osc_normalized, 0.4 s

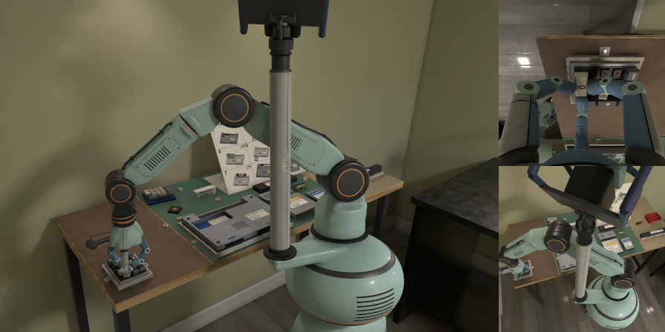R 54 593 890, 0 -1 -100, 98 -20 1, 17, tips 0 -19 133, 14 9 133, -11 7 132. Base. Camera -958 622 1617, 86 -32 -39, -33 -94 3

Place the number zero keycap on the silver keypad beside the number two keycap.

[0.002, -0.001, -0.020, 0.000, 0.000, 0.000, 0.97, 0.000, 0.000, 0.000, 0.007, 0.006, 0.002, 0.000, 0.000, 0.000, 0.000, 0.000, 0.000]
